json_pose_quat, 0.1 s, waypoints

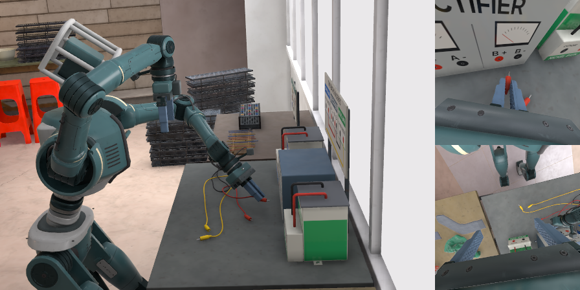R 321 -146 1215, 0 0 -100, 0 100 0, 110. L 567 122 863, 65 -30 -70, -41 -91 1, 11. Base. Camera 571 -1661 1638, -7 95 -31, 100 6 -6
{"right": {"position": [0.321, -0.146, 1.215], "rotation": [0.000, 0.000, 1.000, 0.000], "gripper": 0.110}, "left": {"position": [0.567, 0.122, 0.863], "rotation": [0.084, 0.902, -0.194, 0.376], "gripper": 0.011}, "base": [0.000, 0.000, 0.000]}

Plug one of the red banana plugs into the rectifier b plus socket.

{"left": {"position": [0.580, 0.122, 0.861], "rotation": [0.039, 0.919, -0.088, 0.382], "gripper": 0.000}}
